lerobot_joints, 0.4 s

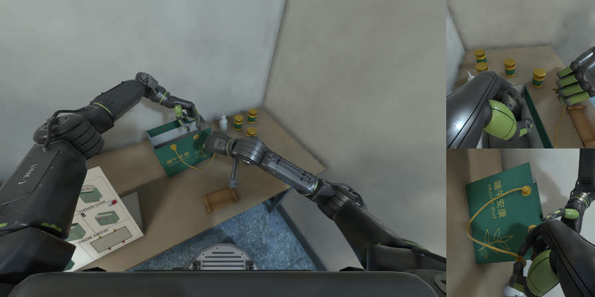R joints 41 23 -57 114 25 -59 -12, 490 31 947, 59 2 -80, 25 94 21, 4, tips 18 30 106, 19 55 108, 6 45 64, -10 42 57, -22 42 52. L joints 82 26 -83 41 133 -82 -35, 564 127 1001, -53 -31 -79, -52 85 1, 14, tips 16 -26 124, 15 -68 125, 6 -44 74, -10 -40 66, -21 -39 59. Torso joints 447. Base. Head 0 50. Camera 101 0 1412, 64 0 -77, 0 -100 0
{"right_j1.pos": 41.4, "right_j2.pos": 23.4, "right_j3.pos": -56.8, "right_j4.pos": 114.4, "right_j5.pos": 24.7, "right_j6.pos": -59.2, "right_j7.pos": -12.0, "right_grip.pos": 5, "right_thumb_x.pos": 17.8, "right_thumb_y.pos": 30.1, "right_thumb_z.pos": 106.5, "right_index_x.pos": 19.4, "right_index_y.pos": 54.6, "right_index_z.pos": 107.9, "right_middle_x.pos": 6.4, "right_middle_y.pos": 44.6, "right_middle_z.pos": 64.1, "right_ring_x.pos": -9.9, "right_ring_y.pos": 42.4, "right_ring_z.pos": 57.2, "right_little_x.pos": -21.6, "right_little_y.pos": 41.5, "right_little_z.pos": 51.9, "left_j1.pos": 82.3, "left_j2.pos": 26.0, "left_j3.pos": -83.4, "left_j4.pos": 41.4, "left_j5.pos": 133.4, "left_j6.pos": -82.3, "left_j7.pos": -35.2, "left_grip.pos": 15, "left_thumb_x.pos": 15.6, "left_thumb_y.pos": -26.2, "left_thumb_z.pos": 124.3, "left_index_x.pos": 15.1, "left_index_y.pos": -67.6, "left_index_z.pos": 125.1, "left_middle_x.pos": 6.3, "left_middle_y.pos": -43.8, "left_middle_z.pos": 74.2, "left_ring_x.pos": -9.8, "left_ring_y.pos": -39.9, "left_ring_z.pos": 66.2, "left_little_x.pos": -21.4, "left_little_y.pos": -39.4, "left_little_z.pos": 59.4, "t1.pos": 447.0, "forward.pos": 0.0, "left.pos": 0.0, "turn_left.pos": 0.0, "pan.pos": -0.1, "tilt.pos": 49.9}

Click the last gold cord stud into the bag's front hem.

{"right_j1.pos": 46.9, "right_j2.pos": 29.8, "right_j3.pos": -60.0, "right_j4.pos": 108.5, "right_j5.pos": 53.2, "right_j6.pos": -40.7, "right_j7.pos": -32.0, "right_grip.pos": 0, "right_thumb_x.pos": 17.3, "right_thumb_y.pos": 34.1, "right_thumb_z.pos": 103.9, "right_index_x.pos": 20.3, "right_index_y.pos": 46.8, "right_index_z.pos": 103.0, "right_middle_x.pos": 6.4, "right_middle_y.pos": 44.6, "right_middle_z.pos": 62.8, "right_ring_x.pos": -9.9, "right_ring_y.pos": 43.3, "right_ring_z.pos": 56.5, "right_little_x.pos": -21.5, "right_little_y.pos": 41.7, "right_little_z.pos": 51.1, "left_j1.pos": 81.4, "left_j2.pos": 26.2, "left_j3.pos": -83.3, "left_j4.pos": 42.1, "left_j5.pos": 133.1, "left_j6.pos": -81.5, "left_j7.pos": -35.4, "left_grip.pos": 15, "left_thumb_x.pos": 15.4, "left_thumb_y.pos": -26.1, "left_thumb_z.pos": 124.3, "left_index_x.pos": 15.5, "left_index_y.pos": -67.3, "left_index_z.pos": 125.3, "left_middle_x.pos": 6.1, "left_middle_y.pos": -43.9, "left_middle_z.pos": 73.7, "left_ring_x.pos": -9.9, "left_ring_y.pos": -40.0, "left_ring_z.pos": 65.5, "left_little_x.pos": -21.1, "left_little_y.pos": -39.5, "left_little_z.pos": 59.5, "t1.pos": 447.0, "forward.pos": 0.0, "left.pos": 0.0, "turn_left.pos": 0.0, "pan.pos": 0.0, "tilt.pos": 49.9}
